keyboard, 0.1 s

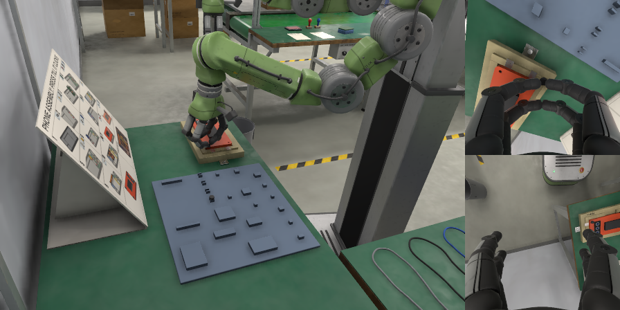R -51 324 1181, 0 100 0, 12 0 -99, 126, tips 18 -74 147, 18 74 147, -18 74 147, -18 -74 147. L -55 490 813, -9 99 7, -67 -1 -74, 5, tips 18 11 131, 18 -10 132, -18 -7 130, -18 6 130. Camera 537, 2 54 84, 100 -5 0

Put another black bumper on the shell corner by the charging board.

L> a1 f2 w7 q1 x5
